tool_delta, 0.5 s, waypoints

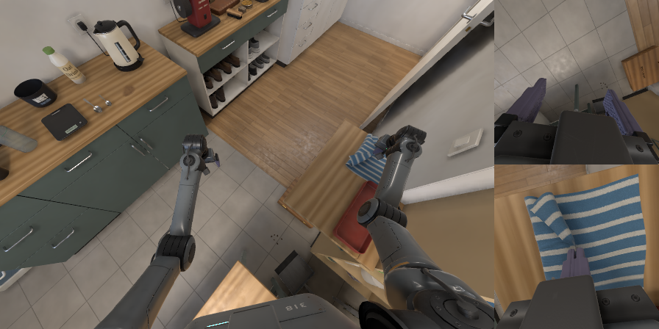R 651 732 382, 18 96 21, 74 0 -67, 2. L -194 746 313, 0 100 0, 98 0 18, 94. Base. Camera 787, 0 92 39, 100 0 0

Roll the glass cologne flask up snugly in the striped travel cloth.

R492531527500500500511 L500500500 B500500500
